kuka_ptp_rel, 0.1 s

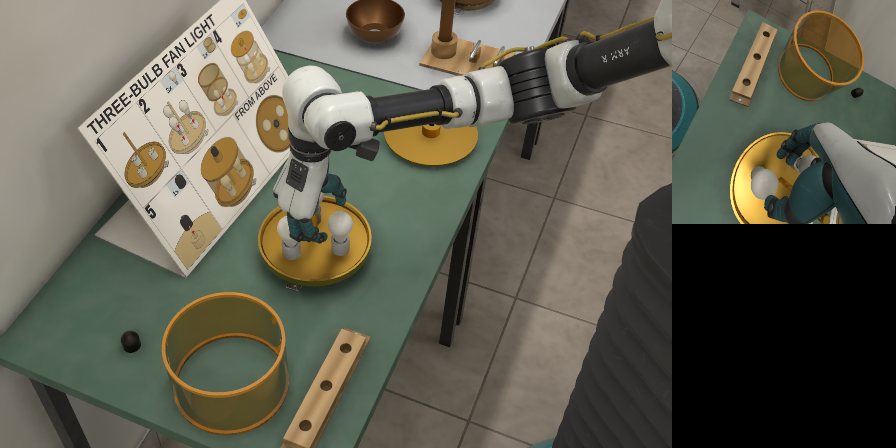R joints 11 41 86 47 -91 -26, 379 -476 125, -44 -16 -88, 80 38 -46, 46, tips 15 16 124, 24 77 125, 6 78 125, -10 40 64, -22 39 57. Torso joints 439. Base. Camera 731 347 1115, -27 -61 -75, -91 41 -1

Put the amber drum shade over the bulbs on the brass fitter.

PTP_REL {A1 1.58, A2 -1.59, A3 -1.17, A4 -3.28, A5 0.15, A6 7.96}
GRIP(45.5)
SET_ring({ring_x 0.0, ring_y -0.1, ring_z 1.3})
